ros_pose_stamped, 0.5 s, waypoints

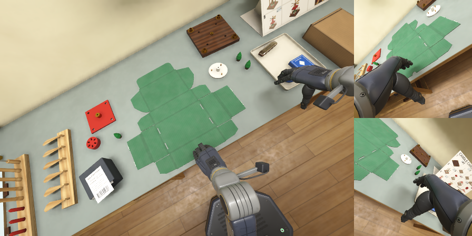R 483 -343 942, 0 0 -100, 100 0 0, 96, tips 15 -12 123, 21 106 124, 4 106 125, -13 107 122, -28 104 102. L 428 1 863, 0 0 -100, -100 0 0, 96, tips 15 12 123, 21 -106 124, 4 -106 125, -13 -107 122, -28 -104 102. Base. Camera 384 50 1484, 39 -2 -92, -47 -87 -18
right_pose: {position: {x: 0.4826, y: -0.3432, z: 0.9422}, orientation: {x: -0.707, y: -0.707, z: 0.000, w: 0.002}}
right_gripper: {position: 0.0960}
right_thumb: {thumb_x: 0.0149, thumb_y: -0.0120, thumb_z: 0.1231}
right_index: {index_x: 0.0211, index_y: 0.1057, index_z: 0.1242}
right_middle: {middle_x: 0.0040, middle_y: 0.1063, middle_z: 0.1253}
right_ring: {ring_x: -0.0125, ring_y: 0.1067, ring_z: 0.1216}
right_little: {little_x: -0.0281, little_y: 0.1044, little_z: 0.1022}
left_pose: {position: {x: 0.4275, y: 0.0010, z: 0.8631}, orientation: {x: -0.707, y: 0.707, z: 0.001, w: 0.000}}
left_gripper: {position: 0.0960}
left_thumb: {thumb_x: 0.0150, thumb_y: 0.0120, thumb_z: 0.1231}
left_index: {index_x: 0.0211, index_y: -0.1057, index_z: 0.1242}
left_middle: {middle_x: 0.0040, middle_y: -0.1062, middle_z: 0.1253}
left_ring: {ring_x: -0.0125, ring_y: -0.1069, ring_z: 0.1215}
left_little: {little_x: -0.0282, little_y: -0.1044, little_z: 0.1022}
base: {forward: 0.0000, left: 0.0000, turn_left: 0.000}

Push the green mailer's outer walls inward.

right_pose: {position: {x: 0.4826, y: -0.3420, z: 0.8963}, orientation: {x: -0.707, y: -0.707, z: 0.000, w: 0.002}}
left_pose: {position: {x: 0.4276, y: 0.0007, z: 0.8169}, orientation: {x: -0.707, y: 0.707, z: 0.001, w: 0.000}}
base: {forward: 0.0001, left: 0.0000, turn_left: 0.000}
